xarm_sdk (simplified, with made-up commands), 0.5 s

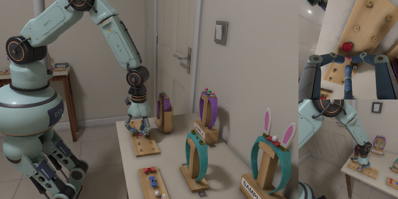R 481 -105 30, 1 0 -100, 97 24 1, 20, tips 0 -18 132, 16 9 132, -15 9 132. Base. Camera 596 -917 526, -8 92 -39, 100 9 -1
arm.set_servo_cartesian([480.5, -104.7, 30.0, 179.5, 0.1, 104.1])
arm.set_gripper_position(120)
arm.move_thumb(0.0, -18.0, 132.0)
arm.move_index(15.9, 9.0, 132.2)
arm.move_middle(-15.3, 8.9, 132.3)
base.move(0.0, 0.0, 0.0)

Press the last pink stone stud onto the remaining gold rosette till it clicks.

arm.set_servo_cartesian([480.1, -104.3, 13.6, 179.5, 0.1, 104.1])
arm.set_gripper_position(119)
arm.move_thumb(0.0, -17.5, 132.0)
arm.move_index(15.3, 8.5, 132.2)
arm.move_middle(-15.9, 8.3, 132.2)
